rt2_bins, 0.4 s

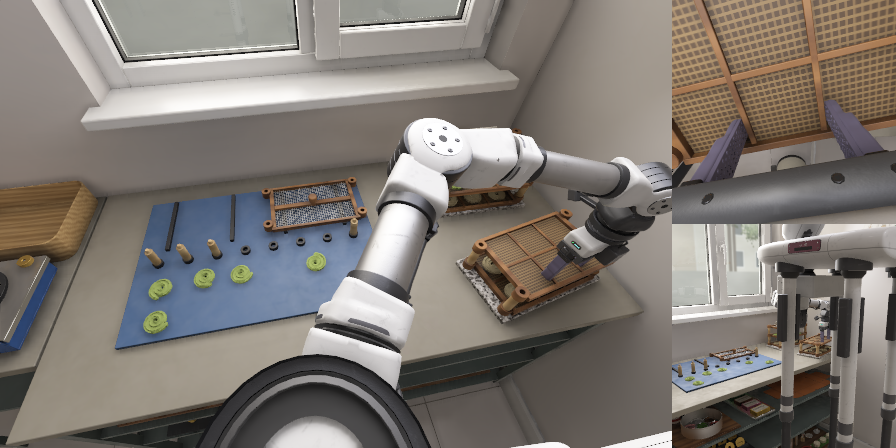R 489 -546 860, 0 0 -100, 20 -98 0, 79. Base. Head -10 50. Camera 246 -14 1402, 63 -11 -77, -18 -98 0

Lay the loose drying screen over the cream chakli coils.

0 128 128 125 128 128 128 96 128 128 128 128 128
